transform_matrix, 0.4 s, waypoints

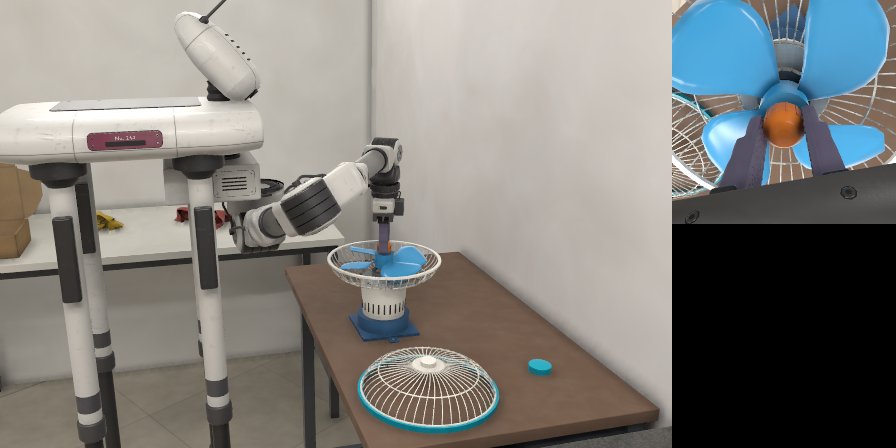R 533 -58 213, 0 0 -100, 39 92 0, 30. Base. Camera 56 -1466 710, 24 93 -29, 97 -25 -1
matrix: -0.920 0.391 0.001 0.533 0.391 0.920 -0.001 -0.058 -0.001 0.000 -1.000 0.213; gripper: 0.030
base: 0.000 0.000 0.000

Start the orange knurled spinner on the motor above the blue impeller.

matrix: -0.154 0.988 0.000 0.534 0.988 0.154 -0.003 -0.059 -0.003 0.000 -1.000 0.212; gripper: 0.000
base: 0.000 0.000 -0.001
